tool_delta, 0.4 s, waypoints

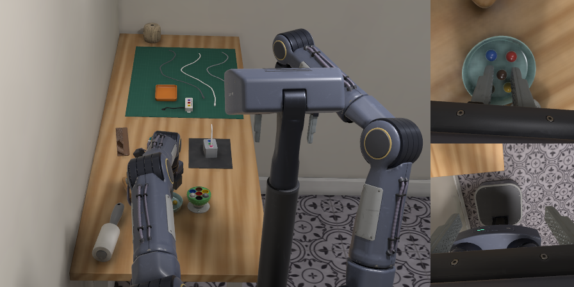R 192 847 1402, 0 100 0, 100 0 3, 110. L -91 1243 1686, -1 97 22, 51 -19 84, 22. Camera 2130, 2 53 85, 100 -4 0

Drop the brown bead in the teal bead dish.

R500500500500500500500 L500499459500500500500
